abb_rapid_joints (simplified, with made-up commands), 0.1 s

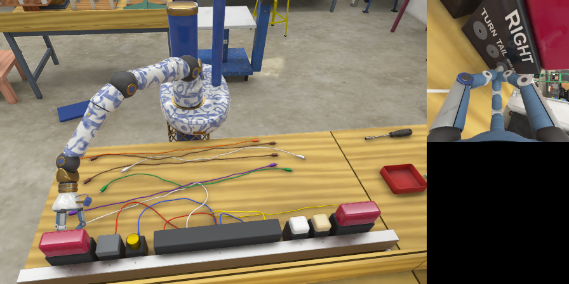R joints 46 69 0 58 -100 -35 131, 688 -437 58, 82 -2 -57, 28 -86 43, 0, tips 0 -9 144, 2 3 143, -10 3 144. Torso joints 525. Base. Camera 1171 -38 962, -69 10 -72, 12 99 2
MoveAbsJ [45.7,69.2,0.4,58.4,-100.2,-35.2,131.2], v10, fine, tool0;
g_MoveTo 0.0;
Set_thumb [0.0,-9.4,144.2];
Set_index [2.2,2.5,143.1];
Set_middle [-9.8,2.8,143.9];
Set_torso [525.1];
Set_base [0.0,0.0,0.0];

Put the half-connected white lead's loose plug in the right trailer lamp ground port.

MoveAbsJ [45.0,70.3,0.4,56.5,-100.3,-35.2,132.2], v80, fine, tool0;
Set_thumb [0.0,-8.2,143.9];
Set_index [2.0,1.1,142.2];
Set_middle [-6.2,3.8,142.8];
